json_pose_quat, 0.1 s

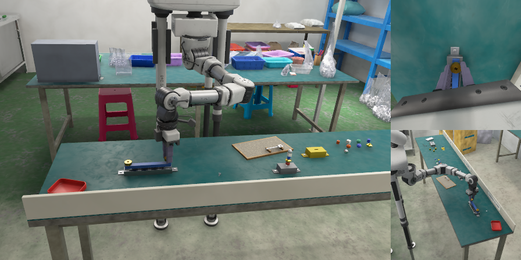R 758 -167 909, 0 0 -100, 96 27 0, 23. Base. Camera 1729 -234 1502, -88 15 -44, 15 99 4
{"arm": {"position": [0.758, -0.167, 0.909], "rotation": [0.000, 0.602, 0.798, 0.002], "gripper": 0.023}, "base": [0.000, 0.000, 0.000]}

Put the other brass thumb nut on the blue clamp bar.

{"arm": {"position": [0.758, -0.167, 0.906], "rotation": [0.001, 0.603, 0.798, 0.002], "gripper": 0.018}}
